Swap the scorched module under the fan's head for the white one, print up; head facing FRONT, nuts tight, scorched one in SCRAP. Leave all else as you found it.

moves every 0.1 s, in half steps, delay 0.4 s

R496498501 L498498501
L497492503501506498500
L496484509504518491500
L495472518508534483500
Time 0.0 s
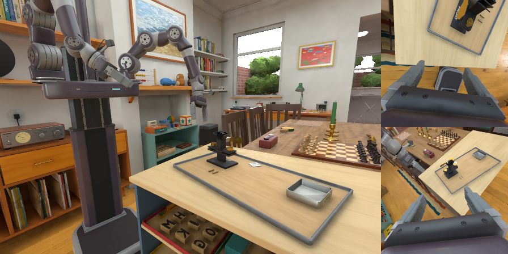C510 R439487440577562517519503402094e368389445 L511535503503594466434477428094e480418522

L493462527510552478500
L492454531514562477500
L491452534516566477500
L491452534516568477500
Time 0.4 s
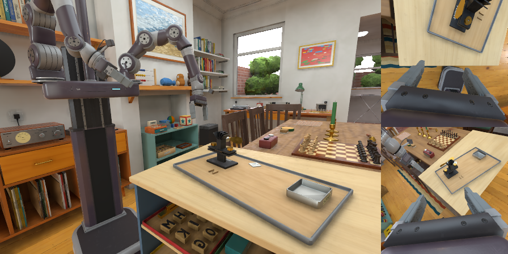C510 R439487440577562517519503402094e368389445 L511533504505595468427481434094e479416522

L491452534517568478500
L489452534519568480500
L485452534520568482500
L482452532520568484500
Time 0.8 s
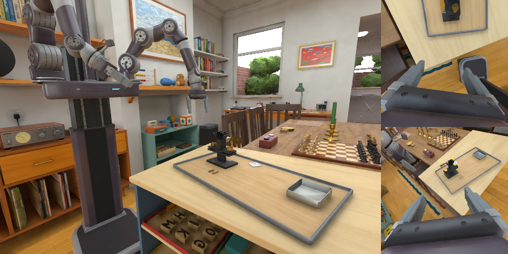C510 R439487440577562517519503402094e368389445 L510523511508596475404501473094e473408524

L480452531520568484500
L477452530521568486500
L474450531523568487500
L474452531524568489500
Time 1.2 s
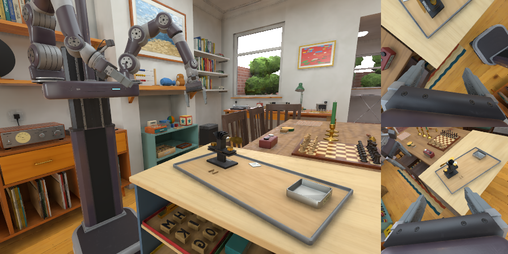C510 R439487440577562517519503402094e368389445 L508513518513598483404517524094e465399525

L471452529524568491500
L469450530525568493500
L469452530525566493500
L474460524522556496500
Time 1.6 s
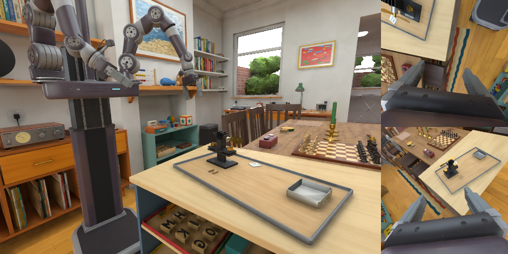C510 R439487440577562517519503402094e368389445 L504503525518598492431518570094e454391526

L480470516516540497500
L488482510510522499500
hold
L498498501501502502500
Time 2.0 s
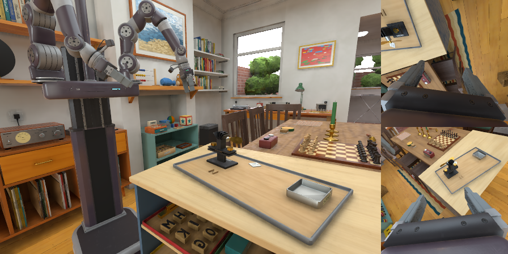C510 R439487440577562517519503402094e368389445 L498493531522598500474506596094e442384525

hold
hold
hold
hold
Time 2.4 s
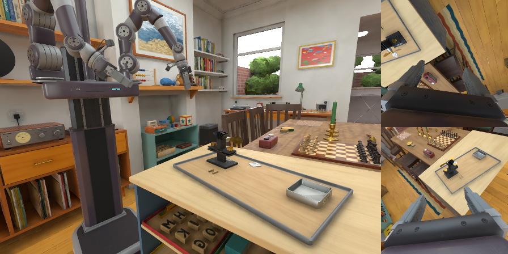C510 R438487440577562517519503402094e368389445 L496490533523597503488500599094e437382525

hold
L496496499
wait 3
B501498500
B504492501
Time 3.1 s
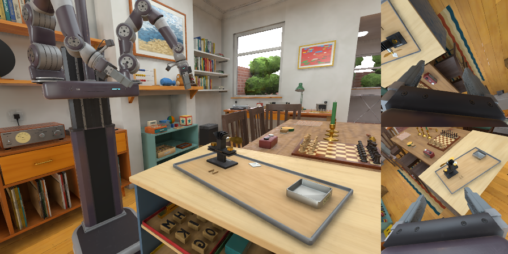C510 R439487440577562517519503402094e368389445 L496490532522598503488500599094e437382525

B508484502
R496500493 B513476503
B517468504
B521461505
B523456506
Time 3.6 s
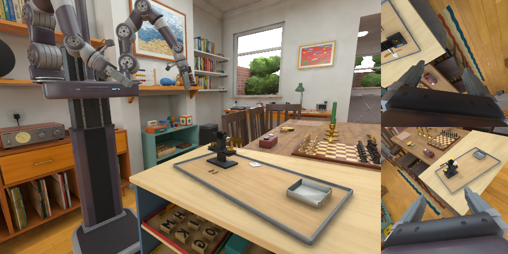C510 R438487440577562517520503402094e368389444 L495490532522598502488500599094e437382524

B526451506
B528446507
B531442508
B532440508
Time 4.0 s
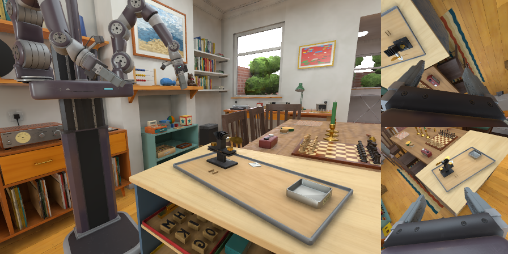C510 R433487426577562518521503402094e363389430 L489490519522597503487500599094e430382511

B533437508
B533437508
B533438508
B532439507
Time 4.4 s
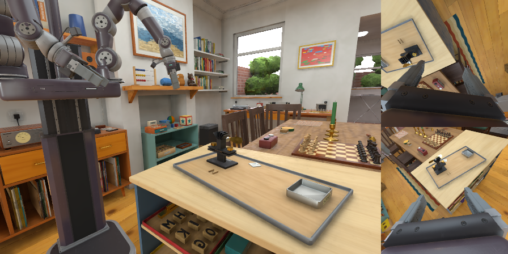C510 R425487404576562520523503403094e355389407 L479490499522598503485500599094e421382489

B531442507
B529446507
B526450507
B523455506
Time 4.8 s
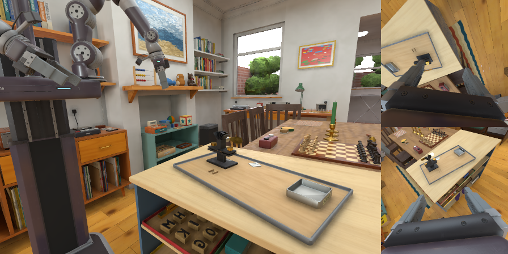C510 R416487377576562522525503403094e346389378 L468490472522597504483500599094e410382462

B520462505
B517469504
B513476503
B508484502
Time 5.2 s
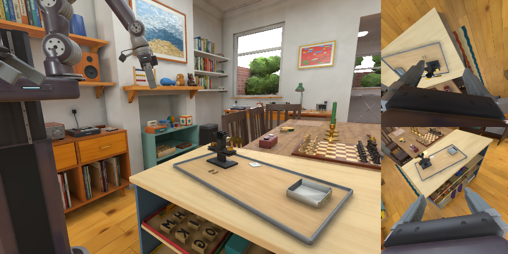C510 R409487353575562523527503404094e338389353 L458490450522597504481500598094e401382438

B504492501
B504498501
B511502501
B522505503
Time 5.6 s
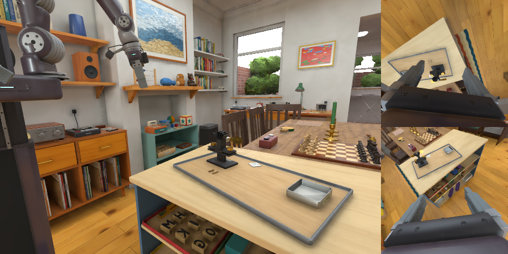C510 R404487339575561524528503404094e334389338 L453490436522597505479500598094e396382424

B534507505
B543509506
B551511507
B557512508
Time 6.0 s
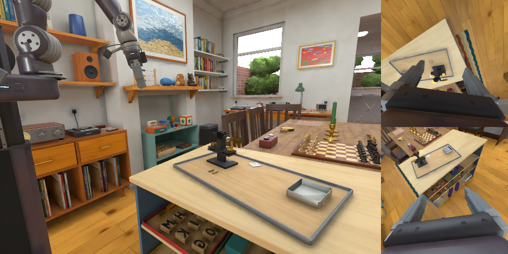C510 R405487337575561524529503404094e335389335 L453490434522597504479500598094e396382421

B563513509
B564513509
B564514509
B562513508
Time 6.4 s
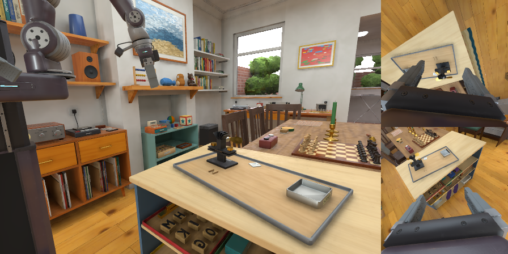C510 R421487328574562526530503405094e351389325 L468490426522597505478500597094e411382413

B559512508
B553511507
B546510506
B537508505
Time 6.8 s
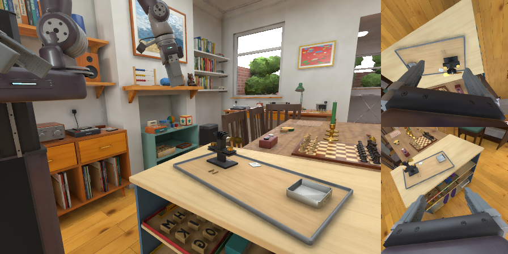C510 R447487316574562528533503406094e376389311 L491490415521598506475500597094e434382400

B526505504
B515503502
hold
hold
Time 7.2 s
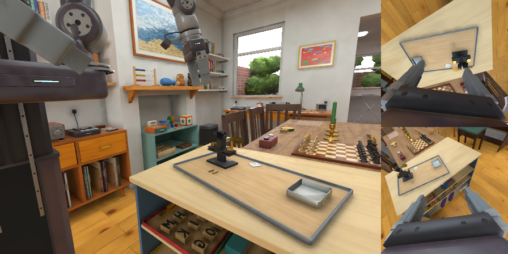C510 R469487305573562529535503406094e398389299 L510490405521598506473500596094e453382389

hold
hold
hold
hold
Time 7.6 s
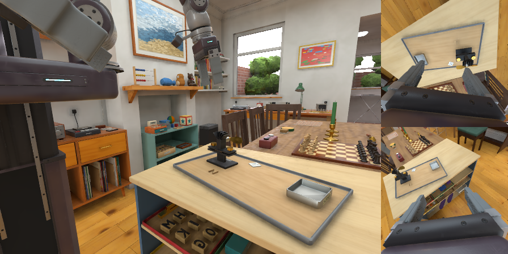C510 R476487302573562530535503407094e405388296 L517490402521598506472500596094e460382386

hold
hold
hold
R498500499 L498500499
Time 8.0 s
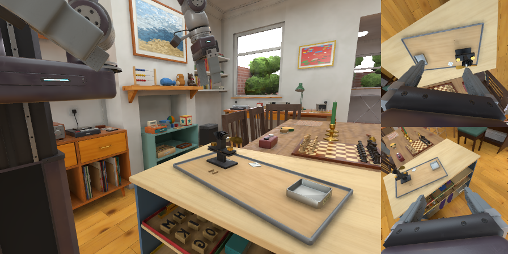C510 R475487303573562530535503407094e405389295 L516490403521598506472500596094e460382386

R498512499e500512500 L498510499e500512500
R498528499e500528500 L498526499e500528500
R498540501e502542499 L498542501e502542501
R498550501e506548498 L498550501e507546502
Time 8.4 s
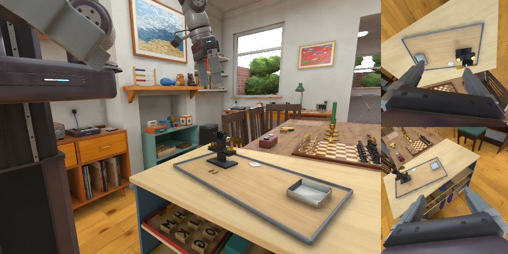C510 R475487302573562530535503407094e405389295 L516490403521598506472500596094e460382386

R498548501e506548498 L498548499e504546501
R498544499e502544499 L498544499e500544500
R498542499e498544501 L498540501e500544500
R498542499e498544501 L498540501e500542500
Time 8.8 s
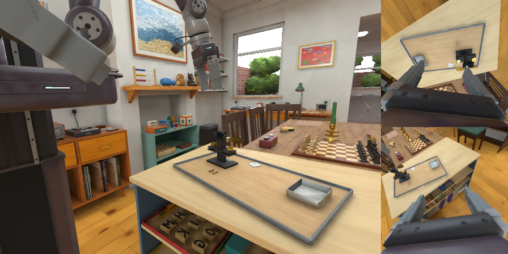C510 R475493302573562530535503407094e406394295 L516496403521598506472500596094e460387386

R498542501e500544500 L498540499e500544500
R498538501e498540501 L498538499e496542499
R498526499e488532503 L498526499e489538497
R498512499 L498512499e491522498
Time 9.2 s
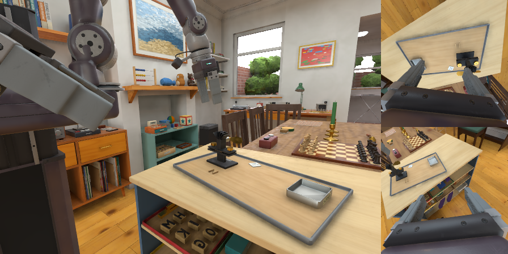C510 R475503302573562530535503407094e406404295 L516506403521598506472500596094e461397386

hold
hold
hold
hold
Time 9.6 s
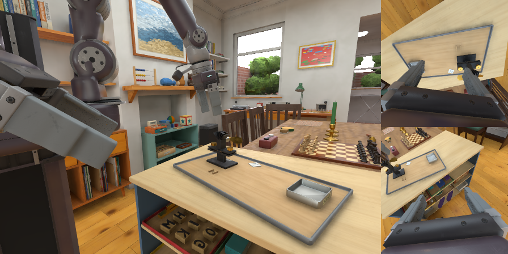C510 R475511302573562530535503407094e406413295 L516514403521598506472500596094e460406386

hold
L498498501 B500506500
B500514500
B500516500
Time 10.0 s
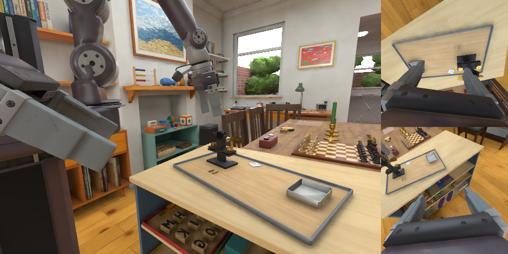C510 R475511302573562530535503407094e405413296 L516514403521598506472500596094e460406386

B500510500
hold
hold
hold
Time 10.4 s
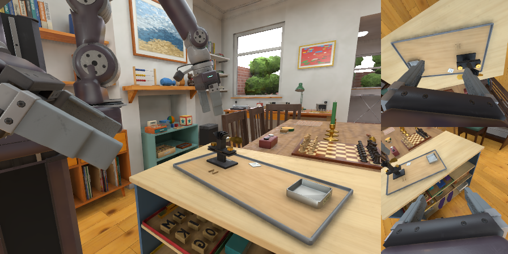C510 R477511304573561530535503407094e407413297 L518514405522597507472500596094e462406388

hold
hold
hold
hold
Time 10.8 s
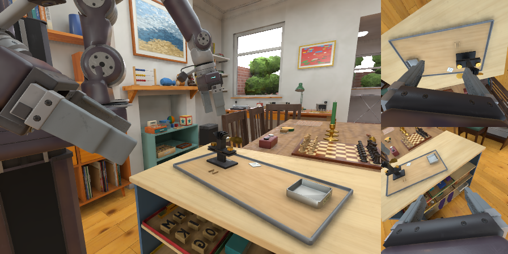C510 R478512306573562530535503407094e408413299 L519514406521597506472500596094e463406390

hold
hold
L504506505503508503460
L511518516509520508460
